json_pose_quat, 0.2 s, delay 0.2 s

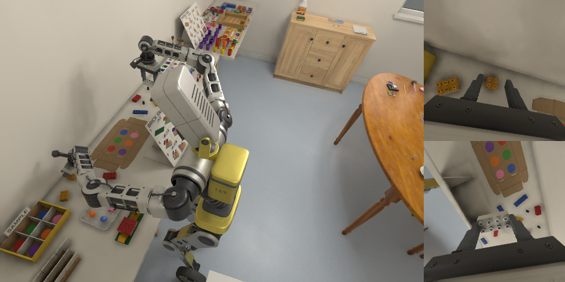R 490 -369 1123, 0 0 -100, 99 -13 0, 62. L 683 129 846, 55 9 -83, 15 -99 -1, 47. Base. Camera -122 568 1892, 16 -65 -74, -93 -34 10
{"right": {"position": [0.490, -0.369, 1.123], "rotation": [0.001, 0.750, 0.661, 0.001], "gripper": 0.062}, "left": {"position": [0.683, 0.129, 0.846], "rotation": [0.026, -0.954, -0.073, -0.289], "gripper": 0.047}, "base": [0.000, 0.000, 0.000]}

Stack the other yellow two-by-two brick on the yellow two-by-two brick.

{"right": {"gripper": 0.052}, "left": {"position": [0.683, 0.129, 0.830], "rotation": [0.025, -0.954, -0.073, -0.291]}}
